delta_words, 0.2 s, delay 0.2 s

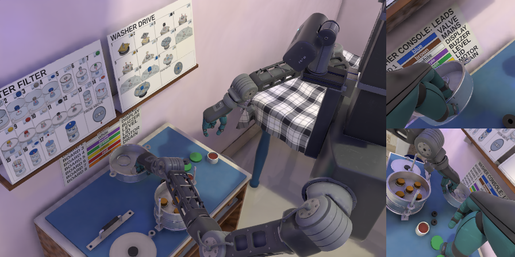R 150 1144 1197, 0 100 0, -96 0 -26, 17, tips 15 24 125, 15 70 126, 6 43 74, -10 40 66. L -91 1270 1101, -17 97 18, 65 25 -72, 0, tips 17 -40 124, 22 -53 126, 4 -49 124, -13 -49 122. Base. Camera 1390, 5 68 73, 100 -7 0

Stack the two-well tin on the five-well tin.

R near 1 close 1t500500499i500500500m500500500r500500500 L right 67 up 46 near 55 cw 2 tipleft 1t504464479i497524487m500505497r501506497 B500500500
